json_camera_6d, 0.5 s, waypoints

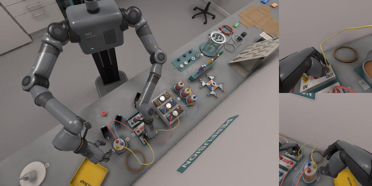R -171 283 677, 24 17 96, 61 74 -29, 32, tips 17 23 123, 26 71 125, 6 72 125, -13 40 67. L 35 306 901, -33 62 71, -61 -72 34, 0, tips 17 -43 122, 25 -63 126, 6 -35 115, -14 -43 57. Base. Camera 1780, 6 -40 -92
{"right": {"position": [-0.171, 0.283, 0.677], "rotation": [0.756, -0.650, -0.076, 0.608, 0.740, -0.286], "gripper": 0.032, "thumb": [0.017, 0.023, 0.123], "index": [0.026, 0.071, 0.125], "middle": [0.006, 0.072, 0.125], "ring": [-0.013, 0.040, 0.067]}, "left": {"position": [0.035, 0.306, 0.901], "rotation": [-0.721, 0.319, -0.615, -0.608, -0.718, 0.340], "gripper": 0.000, "thumb": [0.017, -0.043, 0.122], "index": [0.025, -0.063, 0.126], "middle": [0.006, -0.035, 0.115], "ring": [-0.014, -0.043, 0.057]}, "base": [0.000, 0.000, 0.000]}

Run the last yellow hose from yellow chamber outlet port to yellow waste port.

{"right": {"position": [-0.170, 0.285, 0.678], "rotation": [0.756, -0.650, -0.077, 0.608, 0.741, -0.284], "gripper": 0.032, "thumb": [0.017, 0.024, 0.123], "index": [0.026, 0.071, 0.125], "middle": [0.006, 0.072, 0.125], "ring": [-0.013, 0.041, 0.066]}, "left": {"position": [0.033, 0.311, 0.919], "rotation": [-0.720, 0.329, -0.611, -0.609, -0.723, 0.328], "gripper": 0.000, "thumb": [0.025, -0.086, 0.091], "index": [0.022, -0.030, 0.110], "middle": [0.006, -0.029, 0.111], "ring": [-0.013, -0.043, 0.057]}, "base": [0.000, 0.000, 0.000]}
